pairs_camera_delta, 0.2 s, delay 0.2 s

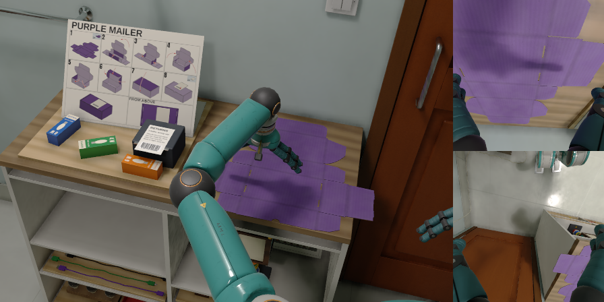R 519 189 1112, -4 76 65, -100 -3 -2, 126, tips 0 -101 126, 12 101 130, -12 101 130. L 91 32 1390, 1 62 79, -97 -18 15, 126, tips 0 102 126, 12 -102 129, -12 -102 129. Base. Camera 995, 4 -76 -64

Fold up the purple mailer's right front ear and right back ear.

R: position x=+0 y=+0 z=+0 thumb thumb_x=+0 thumb_y=-1 thumb_z=-1 index index_x=+0 index_y=+1 index_z=-1 middle middle_x=+0 middle_y=+1 middle_z=-1 | L: position x=-7 y=+3 z=-6 rotation rx=-2.2 ry=+0.0 rz=+0.0 thumb thumb_x=+0 thumb_y=+1 thumb_z=-1 index index_x=+0 index_y=+0 index_z=+0 middle middle_x=+0 middle_y=+0 middle_z=+0 | base forward=+0 left=+0 turn_left=+0.0
